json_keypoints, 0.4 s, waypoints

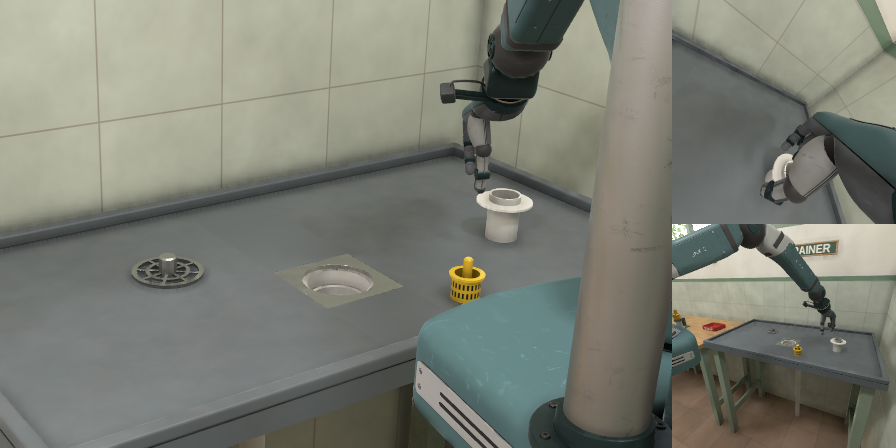R 727 -237 958, 0 0 -100, 93 -36 0, 36, tips 15 12 124, 15 81 126, 6 43 74. Base. Camera -514 585 1473, 83 -41 -38, -42 -90 4
{"arm": {"points": [727.3, -237.3, 1078.0, 701.2, -227.1, 958.0, 753.2, -247.0, 957.9], "thumb": [14.5, 11.7, 124.4], "index": [14.8, 81.4, 125.7], "middle": [6.1, 43.4, 74.1]}, "base": [0.0, 0.0, 0.000]}

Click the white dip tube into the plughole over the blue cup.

{"arm": {"points": [736.2, -297.7, 1074.9, 710.8, -286.2, 954.9, 761.5, -309.5, 954.9], "thumb": [14.6, 11.6, 124.4], "index": [14.8, 81.6, 125.7], "middle": [6.1, 43.4, 73.5]}}
